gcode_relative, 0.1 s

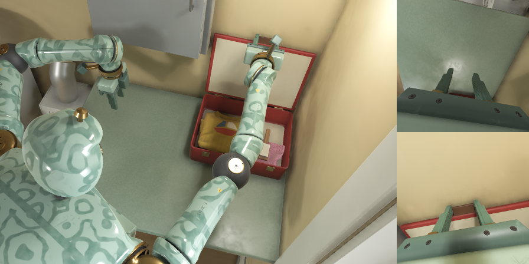R 860 -47 353, 90 41 -16, 42 -91 2, 50. L 467 235 191, 2 -5 -100, 92 39 0, 45. Base. Camera -27 -379 1114, 50 30 -81, 61 -79 8

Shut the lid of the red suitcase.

T1 G91 G1 X-0.9 Y0.4 Z0.2 A0.0 B0.0 C0.0 S46.1
